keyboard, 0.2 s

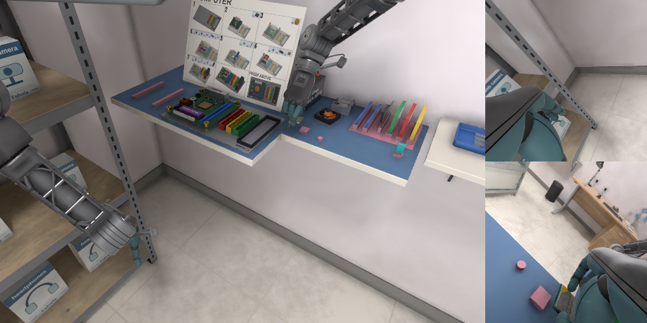R 154 458 730, -8 100 4, -44 0 -90, 19, tips 17 22 107, 17 69 109, 6 44 65, -10 41 59. L -306 732 498, 0 100 -1, 34 -1 -94, 96, tips 15 12 123, 21 -106 124, 4 -106 125, -13 -107 122. Camera 1364, 0 64 77, 100 0 0

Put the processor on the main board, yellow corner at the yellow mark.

R> r1 x15 middle 0 1 0 ring 0 1 -1
